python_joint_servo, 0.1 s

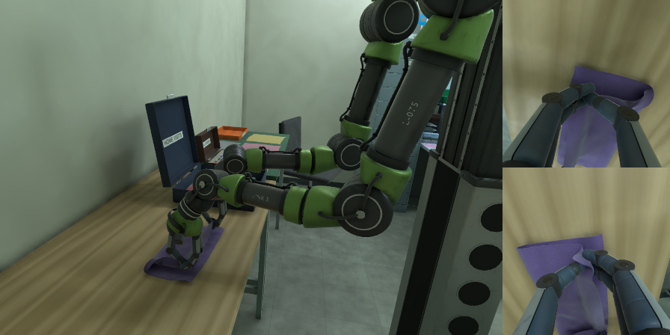R joints -14 4 86 -15 -53 -156, 546 -129 857, -1 0 -100, -100 9 1, 0, tips 0 -4 146, 12 3 146, -12 5 147. L joints -18 6 84 -18 -54 -151, 553 100 857, 0 0 -100, 100 9 0, 0, tips 0 2 142, 12 4 144, -12 -3 146. Torso joints 745. Base. Camera 291 768 1356, 14 -94 -31, -99 -16 5
right.servo_j([-0.243, 0.071, 1.509, -0.259, -0.932, -2.727])
right.gripper.move(0.000)
right.move_thumb(0.000, -0.004, 0.146)
right.move_index(0.012, 0.003, 0.146)
right.move_middle(-0.012, 0.005, 0.147)
left.servo_j([-0.309, 0.109, 1.464, -0.317, -0.941, -2.641])
left.gripper.move(0.000)
left.move_thumb(0.000, 0.002, 0.142)
left.move_index(0.012, 0.004, 0.144)
left.move_middle(-0.012, -0.003, 0.146)
torso.move(0.745)
base.move(0.000, 0.000, 0.000)

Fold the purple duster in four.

right.servo_j([-0.245, 0.059, 1.500, -0.264, -0.912, -2.718])
right.move_thumb(0.000, 0.028, 0.124)
right.move_index(0.012, -0.022, 0.132)
right.move_middle(-0.012, -0.020, 0.132)
left.servo_j([-0.311, 0.098, 1.452, -0.324, -0.919, -2.630])
left.move_thumb(0.000, -0.021, 0.127)
left.move_index(0.012, 0.021, 0.133)
left.move_middle(-0.012, 0.020, 0.132)
